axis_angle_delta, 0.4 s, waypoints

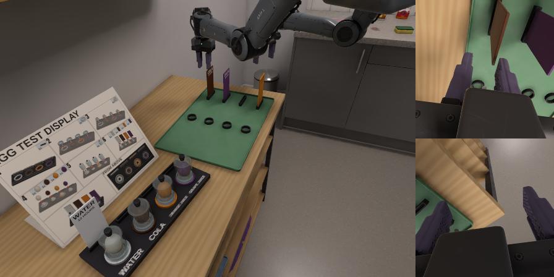R 523 -148 153, 0 0 -100, 0 -100 0, 94. L 596 158 180, 1 0 -100, -85 -52 -1, 31. Base. Camera -367 797 680, 65 -43 -63, -58 -81 -4

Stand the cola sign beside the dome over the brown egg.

right position: 0.0 0.0 0.0; rotation: 0.82 0.55 0.16 0.1
left position: 0.4 -2.2 -0.1; rotation: -0.01 0.34 -0.94 1.9; gripper: 3.2
base: 0.0 0.0 0.0
